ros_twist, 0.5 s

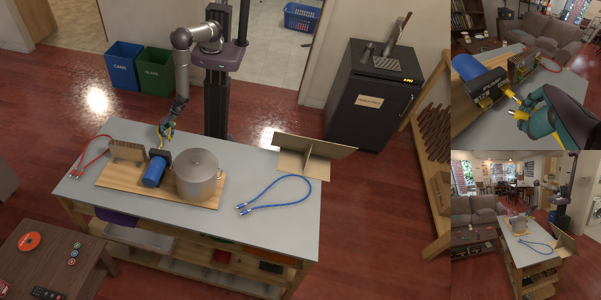R 501 -127 107, 34 22 -91, 38 -92 -8, 15, tips 15 29 124, 24 58 126, 6 60 125, -10 43 56, -22 42 51. Base. Camera 1577 425 1325, -65 -13 -75, -24 97 4

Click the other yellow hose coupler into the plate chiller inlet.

twist: {linear: {x: 0.067, y: -0.189, z: -0.023}, angular: {x: 0.09, y: 0.07, z: -0.55}}
gripper: {position: 0.000}
thumb: {thumb_x: 0.003, thumb_y: 0.017, thumb_z: -0.010}
index: {index_x: -0.002, index_y: -0.008, index_z: -0.006}
middle: {middle_x: -0.001, middle_y: -0.007, middle_z: -0.004}
ring: {ring_x: 0.000, ring_y: 0.000, ring_z: 0.000}
little: {little_x: 0.000, little_y: 0.000, little_z: 0.000}
cmd_vel: {linear: {x: 0.000, y: 0.000}, angular: {z: 0.000}}
